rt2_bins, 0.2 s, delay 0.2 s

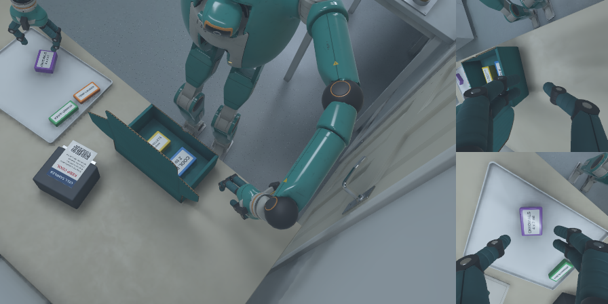R 454 -401 957, 0 0 -100, -47 88 0, 65, tips 0 -41 145, 12 41 147, -12 40 147. L 554 292 958, -22 -49 -84, 37 76 -54, 34, tips 0 26 146, 12 -25 146, -12 -25 147. Base. Camera 949 311 1963, -44 -8 -89, -48 86 17

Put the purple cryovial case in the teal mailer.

0 128 128 115 128 128 128 119 128 126 128 128 130 128 128 130 128 128 128 128 128 128 128 187 128 128 128 128 128 128 128 128 128 128 128 128
